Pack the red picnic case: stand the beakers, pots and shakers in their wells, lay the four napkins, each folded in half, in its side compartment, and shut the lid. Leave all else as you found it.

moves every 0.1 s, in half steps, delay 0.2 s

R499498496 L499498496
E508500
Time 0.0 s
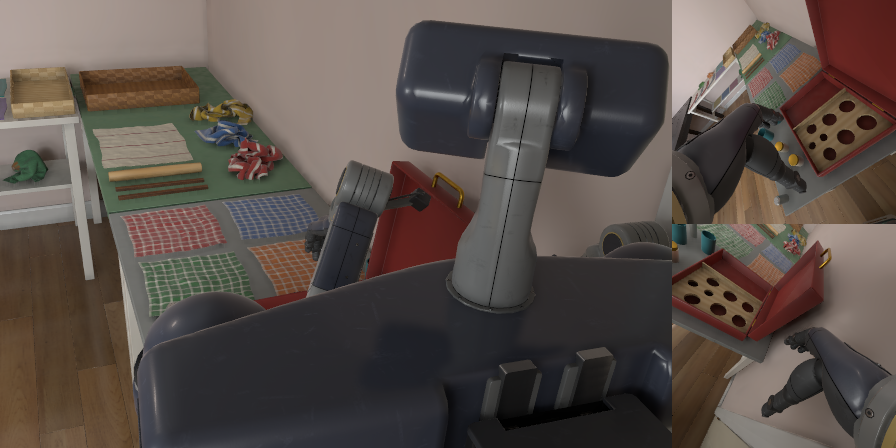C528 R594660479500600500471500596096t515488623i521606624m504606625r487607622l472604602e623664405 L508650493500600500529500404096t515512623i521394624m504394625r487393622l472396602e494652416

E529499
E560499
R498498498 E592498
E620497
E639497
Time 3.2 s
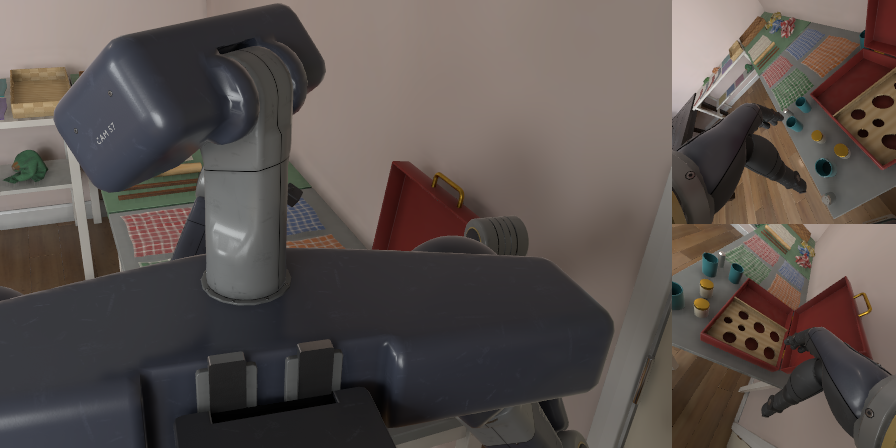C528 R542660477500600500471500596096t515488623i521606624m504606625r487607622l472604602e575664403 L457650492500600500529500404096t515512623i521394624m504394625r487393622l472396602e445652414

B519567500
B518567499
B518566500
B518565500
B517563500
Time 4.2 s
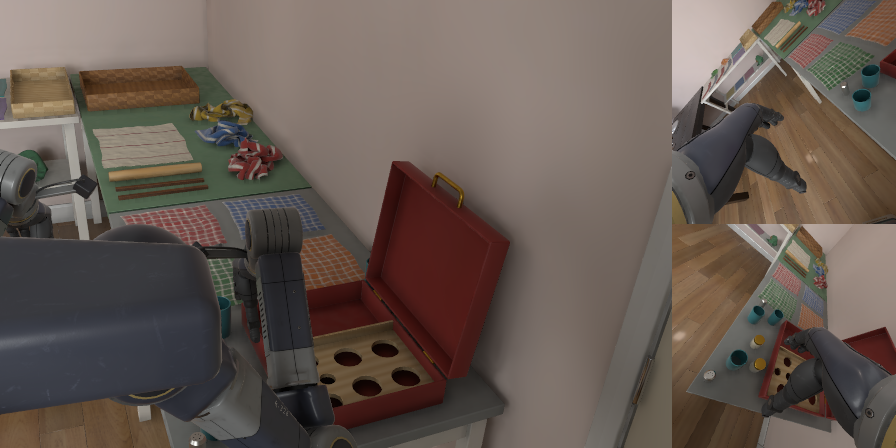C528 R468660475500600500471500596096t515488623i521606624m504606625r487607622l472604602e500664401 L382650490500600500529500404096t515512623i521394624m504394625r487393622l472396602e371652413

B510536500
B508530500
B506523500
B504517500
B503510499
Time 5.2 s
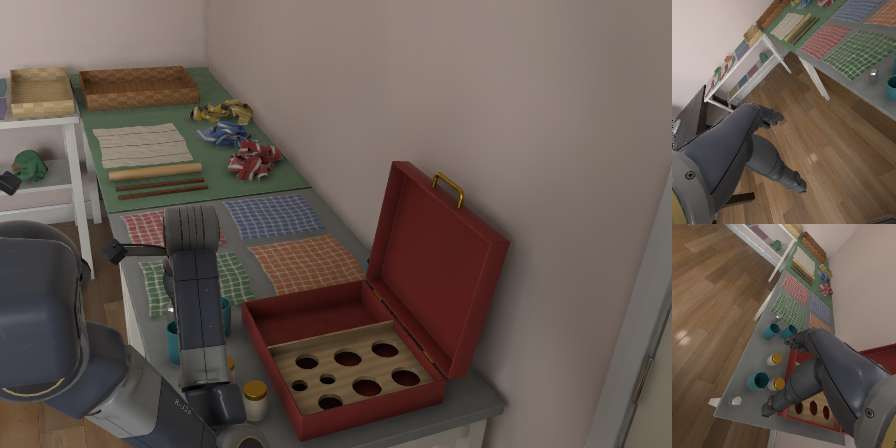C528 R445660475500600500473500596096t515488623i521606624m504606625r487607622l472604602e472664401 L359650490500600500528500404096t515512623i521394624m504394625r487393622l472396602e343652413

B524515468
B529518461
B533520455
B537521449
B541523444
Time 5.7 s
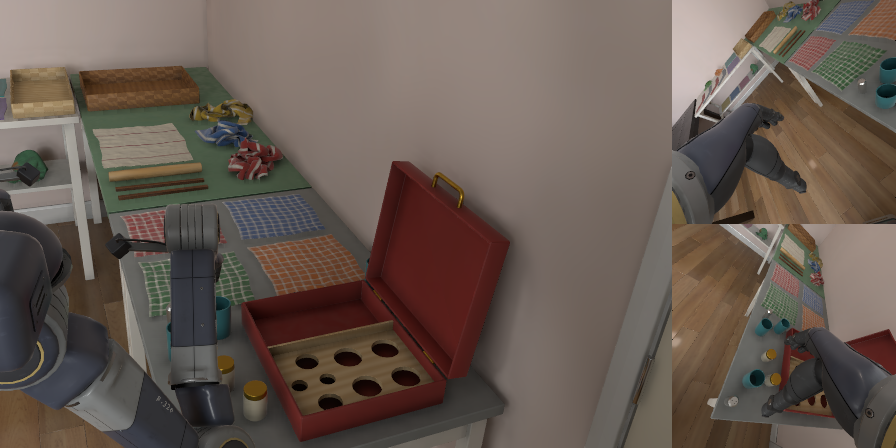C528 R448660477500600500484500599096t515488623i521606624m504606625r487607622l472604602e467664400 L365650503500600500516500401096t515512623i521394624m504394625r487393622l472396602e340652426

B545525439
B549528434
B552529430
B554530427
B556531424
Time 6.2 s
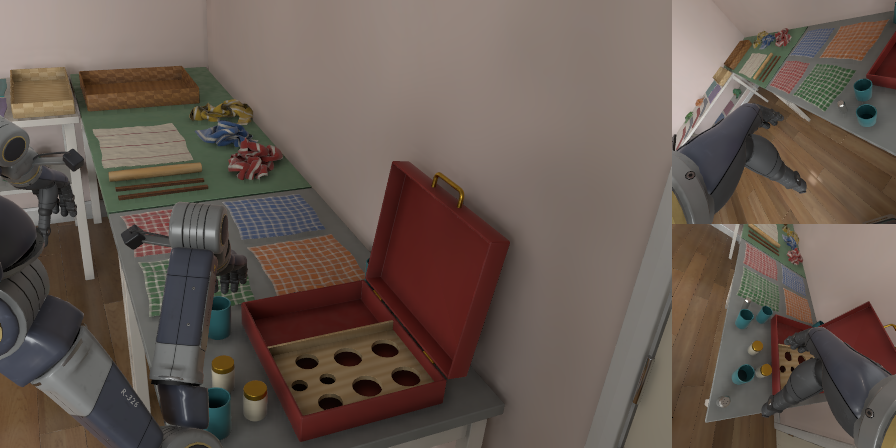C528 R456660479500600500508500600096t515488623i521606624m504606625r487607622l472604602e458664400 L382650524500600500492500400096t515512623i521394624m504394625r487393622l472396602e340652454

B558532422
B560532420
B560533419
B561533418
B561533419
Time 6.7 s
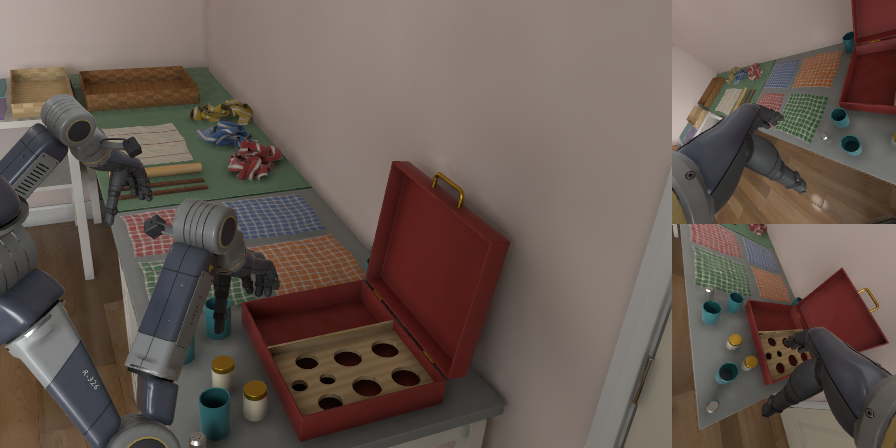C528 R467660479500600500538500593096t515488623i521606624m504606625r487607622l472604602e445664403 L409650544500600500462500407096t515512623i521394624m504394625r487393622l472396602e348652490

B560532420
B558532421
B557531423
B555530425
B553529429
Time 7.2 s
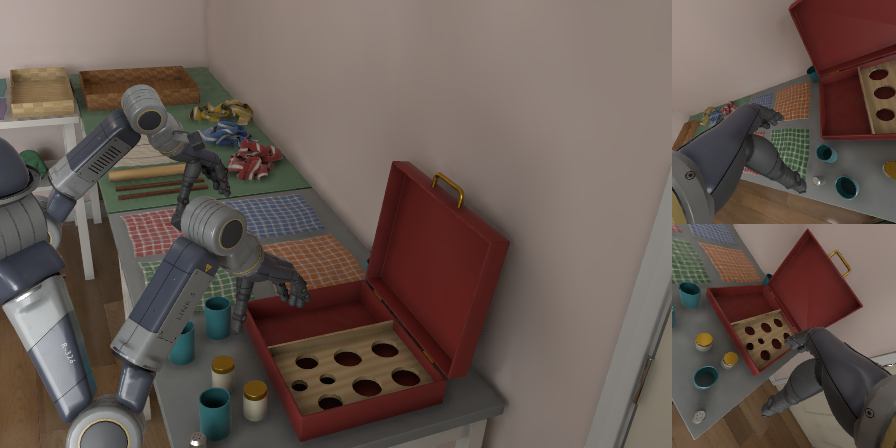C528 R478660476500600500564500576096t515488623i521606624m504606625r487607622l472604602e433664411 L443650556500600500436500423096t515512623i521394624m504394625r487393622l472396602e368652523

B550528433
B547527437
B543525441
B539522447
B534520453
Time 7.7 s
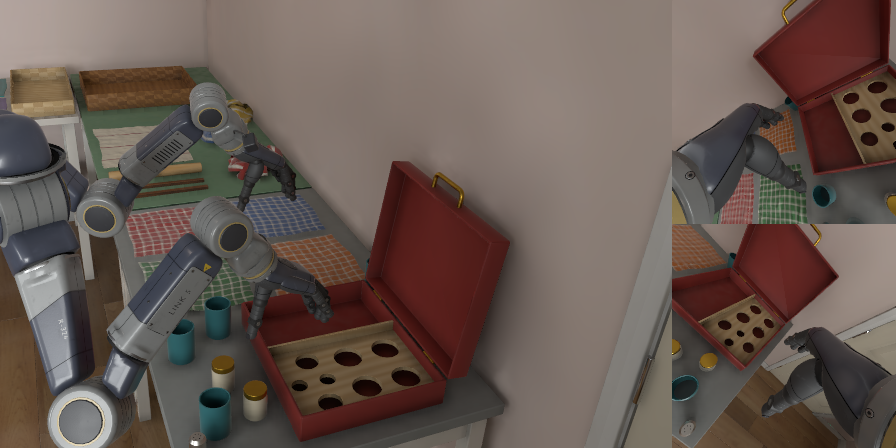C528 R486660471500600500582500557096t515488623i521606624m504606625r487607622l472604602e425664420 L474650557500600500418500443096t515512623i521394624m504394625r487393622l472396602e393652545

B530518458
B526515464
B521512472
B515510479
B510507485
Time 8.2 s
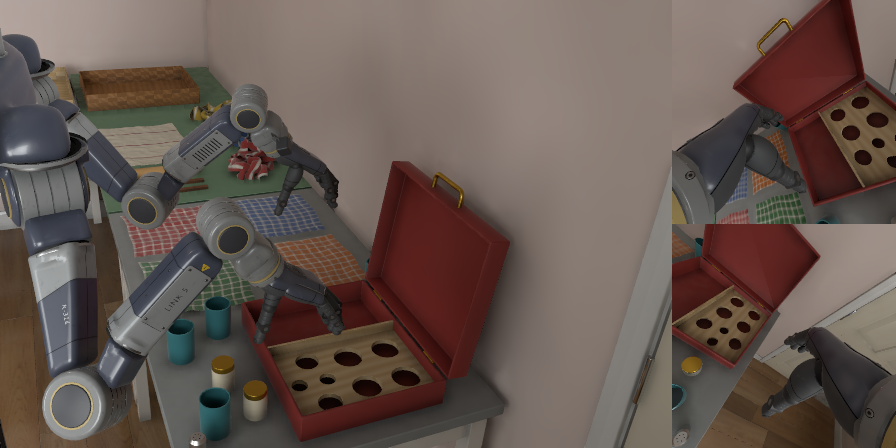C528 R491660466500600500591500542096t515488623i521606624m504606625r487607622l472604602e422664427 L492650553500600500409500458096t515512623i521394624m504394625r487393622l472396602e413652556

B505503492
hold
hold
hold
hold
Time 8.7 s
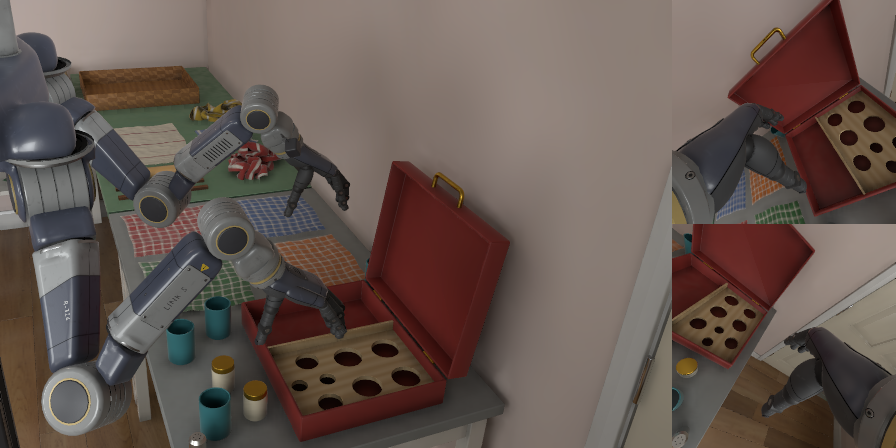C528 R491660465500600500592500539096t515488623i521606624m504606625r487607622l472604602e421664429 L496650552500600500408500461096t515512623i521394624m504394625r487393622l472396602e418652558

hold
E492503
E469512
E436524
E405536
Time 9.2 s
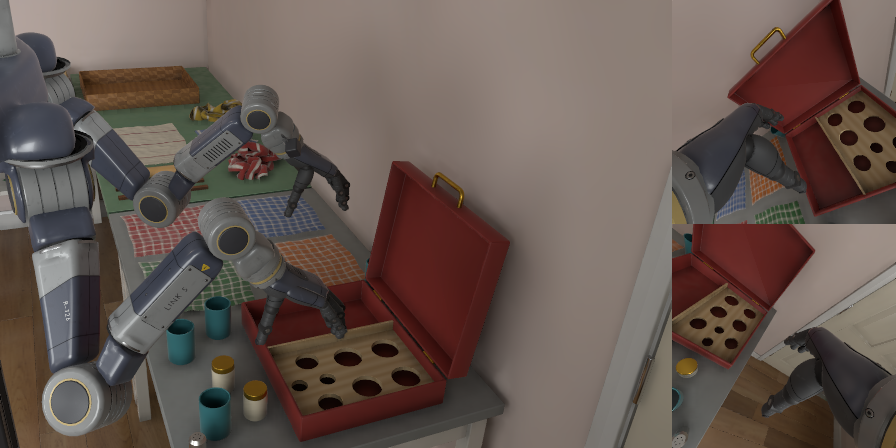C528 R491660465500600500592500539096t515488623i521606624m504606625r487607622l472604602e421664429 L496650552500600500408500461096t515512623i521394624m504394625r487393622l472396602e418652558

E386543
E384544
E400538
E431527
hold
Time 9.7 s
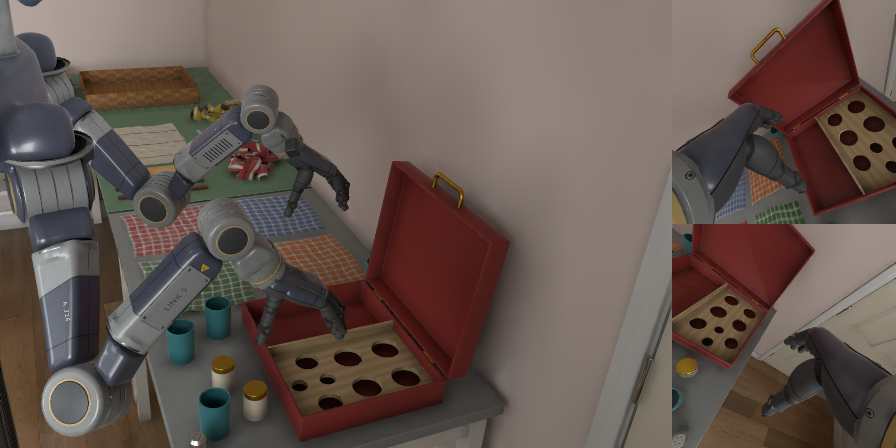C528 R491660465500600500592500539096t515488623i521606624m504606625r487607622l472604602e421664429 L496650552500600500408500461096t515512623i521394624m504394625r487393622l472396602e418652558

hold
hold
hold
hold
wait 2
B504500500
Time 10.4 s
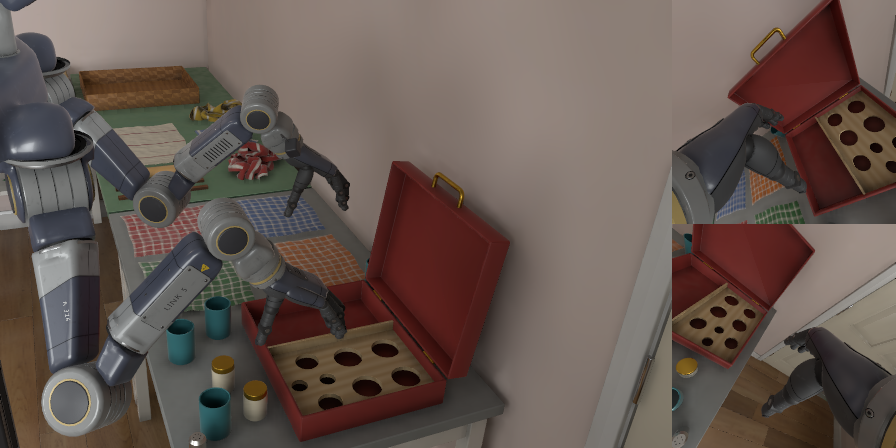C528 R491660465500600500592500539096t515488623i521606624m504606625r487607622l472604602e421664429 L496650552500600500408500461096t515512623i521394624m504394625r487393622l472396602e418652558

B514500500
L499500502 B527500500
B537500500
B543500500
B543500500
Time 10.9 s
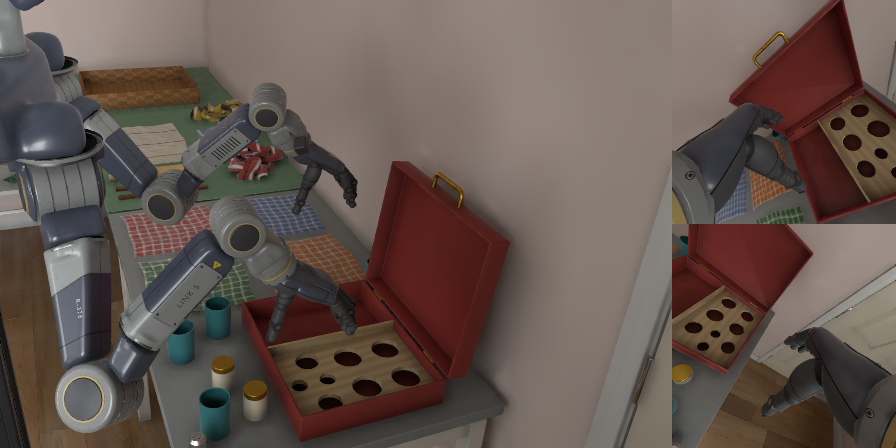C528 R498660468500600500592500539096t515488623i521606624m504606625r487607622l472604602e427664431 L502649554500600500408500461096t515512623i521394624m504394625r487393622l472396602e424652560

B537500500
B527500500
B515500500
hold
hold
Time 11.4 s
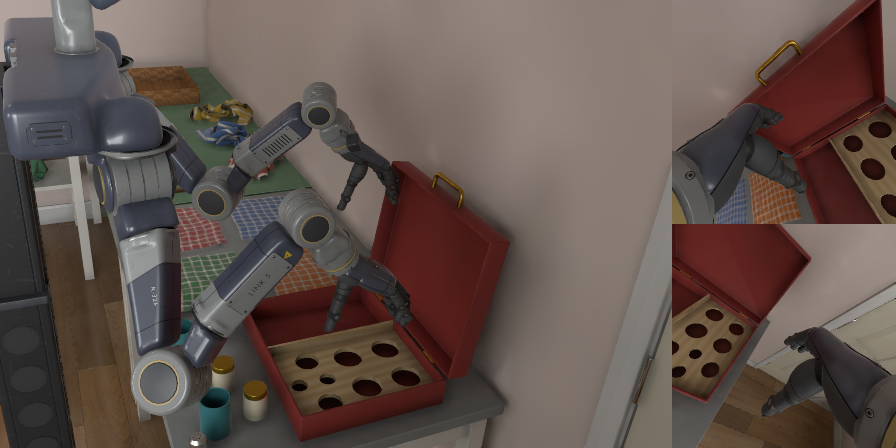C528 R518661477499600500592501539096t515488623i521606624m504606625r487607622l472604602e446664439 L523650563499600500408499461096t515512623i521394624m504394625r487393622l472396602e443652569

hold
hold
hold
hold
hold
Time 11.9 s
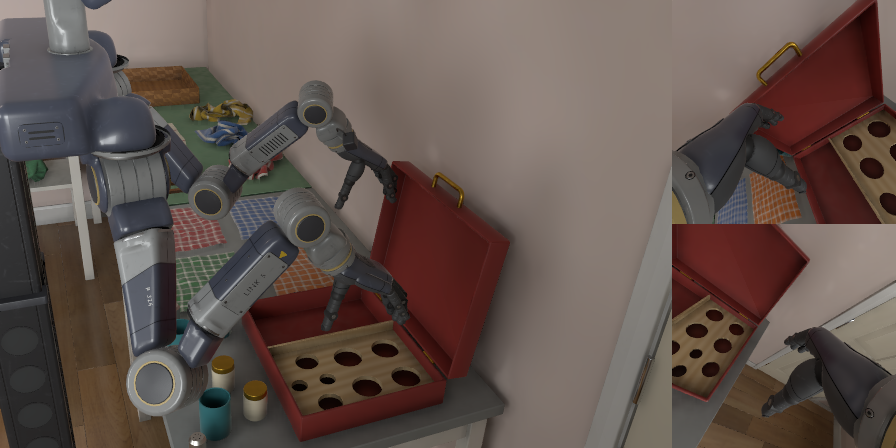C528 R517660476500600500592500539096t515488623i521606624m504606625r487607622l472604602e447664439 L522650563500600500408500461096t515512623i521394624m504394625r487393622l472396602e444652569

hold
hold
hold
hold
Li501500500r500508501l500501501
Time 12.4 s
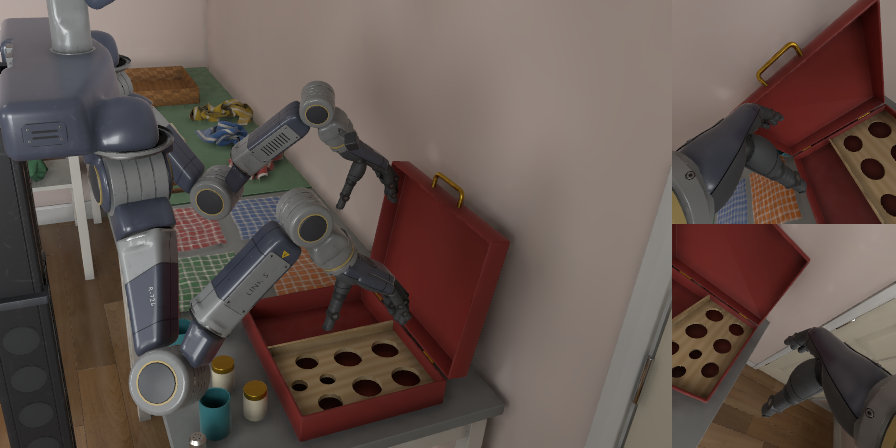C528 R517660476500600500592500539096t515488623i521606624m504606625r487607622l472604602e447664440 L522650563500600500408500461096t515512623i521394624m504394625r487393622l472396602e444652569

Li502500500m501500500r500538496l502520507
Lm502500500r502563471l505552498
Li502500500r502553451l507562471
Lr502525452l505540452
Ll502513464
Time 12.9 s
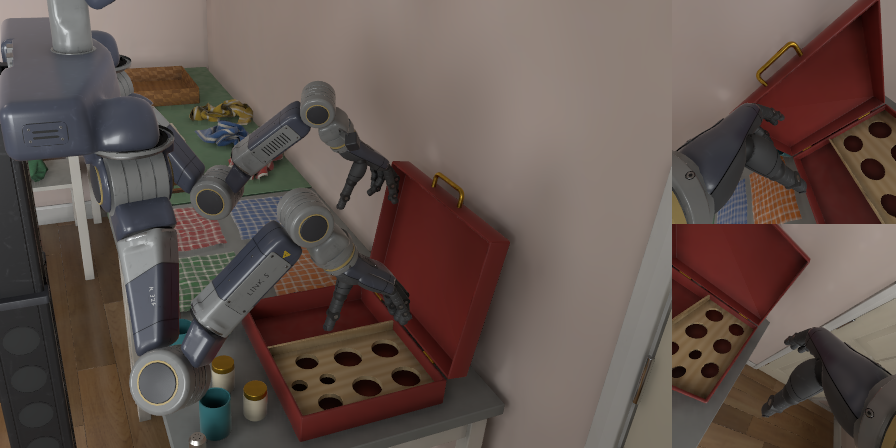C528 R517660476500600500592500539096t515488623i521606624m504606625r487607622l472604602e447664440 L522650563500600500408500461096t515512623i523395624m505394625r488448605l475436607e444652569

Lr501500491l500500483
hold
L495502513t500495501i500508501m500505500r500500499l500499497
L488510534
L480520557t500495501m500505500
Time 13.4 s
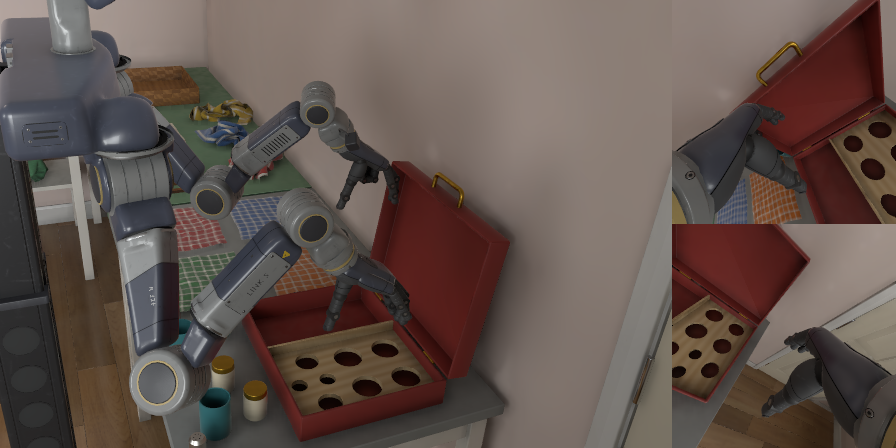C528 R517660476500600500592500539096t515488623i521606624m504606625r487607622l472604602e447664440 L522650563500600500408500461096t515512623i524395624m506394625r490460567l478462561e444652569

L476526572t500495500m500505500
L475528580t500495501i500502500m500502500r500500499
L474528582t500489502i499506501m500505501r500500497l501500498
L473528580t500499500i499500500m500502500r500500499l501500500
L473530580t500502499i500498500r500500501
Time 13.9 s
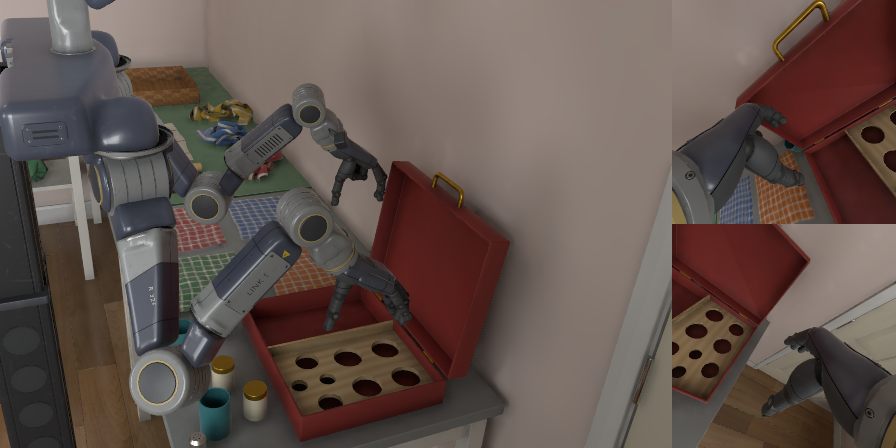C528 R517660476500600500592500539096t515488623i521606624m504606625r487607622l472604602e447664440 L516657583500600500408500461083t515501625i524405626m506402625r490460565l478461559e437661578

L475532579l500500501
L481532575
L494540565
L510550552
L527558540
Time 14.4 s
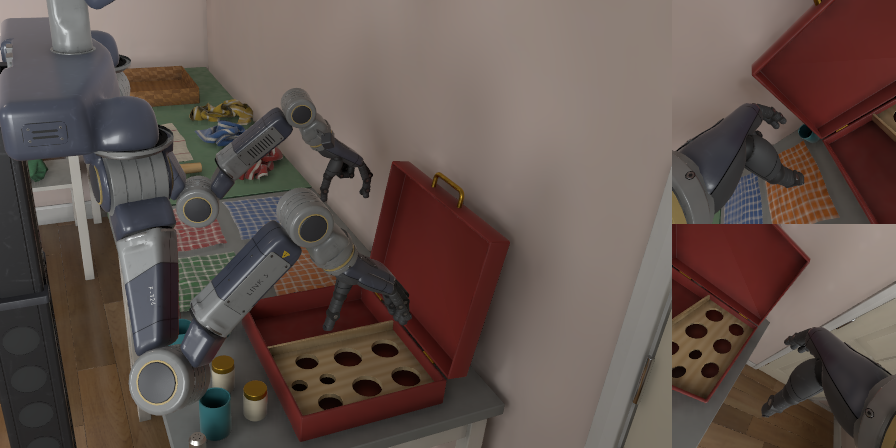C528 R517660476500600500592500539096t515488623i521606624m504606625r487607622l472604602e447664440 L512666602500600500408500461085t515503624i524403626m506403625r490460566l479461560e431666584

L538564529
L544568523
L547568522
L546566520
L542560518
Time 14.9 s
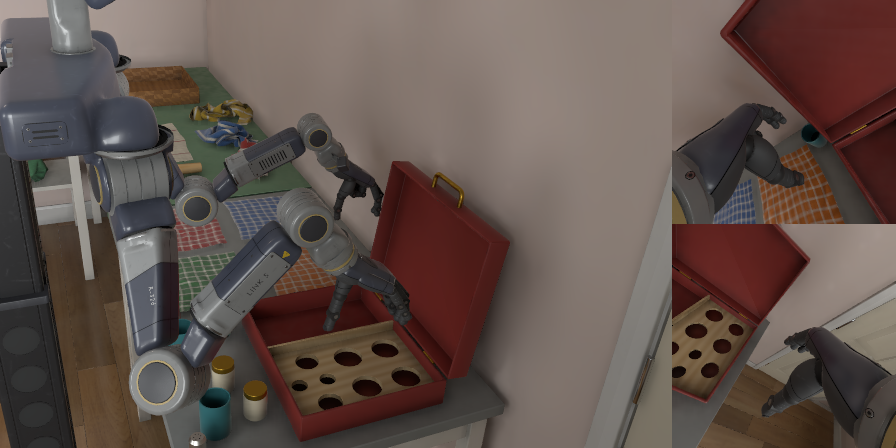C528 R517660476500600500592500539096t515488623i521606624m504606625r487607622l472604602e447664440 L521683612499600500408499461085t515503624i524403626m506403625r490460566l479461560e429667587

L535550515
L527540514
L518524510
hold
L500500500
